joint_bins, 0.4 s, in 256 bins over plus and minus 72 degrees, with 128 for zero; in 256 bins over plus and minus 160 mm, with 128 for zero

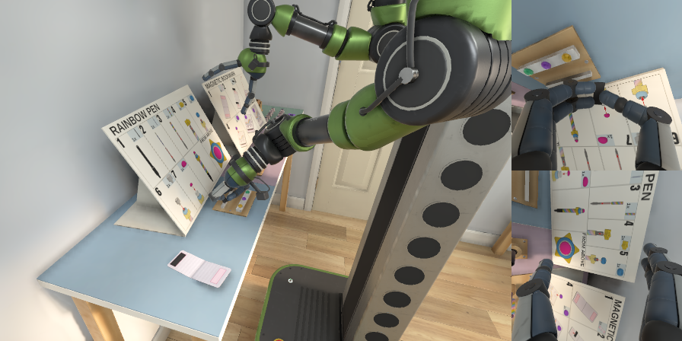R joints -10 -17 124 4 -105 -11, 428 -126 270, 60 29 -74, 70 24 67, 126, tips 0 -75 146, 12 74 147, -12 74 147. L joints -49 -18 82 -58 -71 -31, 359 92 53, 50 -15 -85, 42 90 9, 5, tips 0 12 129, 12 -10 131, -12 -10 131. Torso joints 808. Base. Camera 148 610 463, 20 -84 -50, -96 -26 4

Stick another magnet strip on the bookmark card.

128 128 128 128 128 128 255 128 128 128 128 128 128 128 128 128 170 122 142 169 123 126 0 128 128 128 128 128 128 128 128 128 128 128 128 128
